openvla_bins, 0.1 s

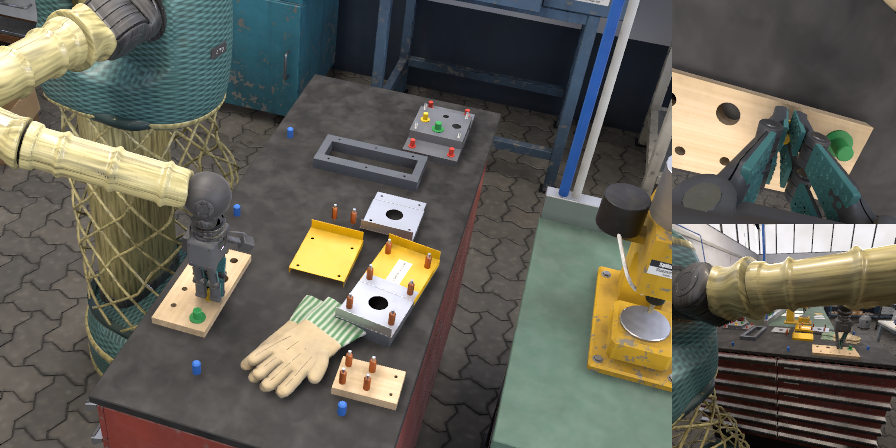R -247 128 1699, -7 78 62, -31 58 -76, 5. Base. Camera 1214, 7 -78 -62

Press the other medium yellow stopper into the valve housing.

129 125 126 128 128 128 0 128 128 128
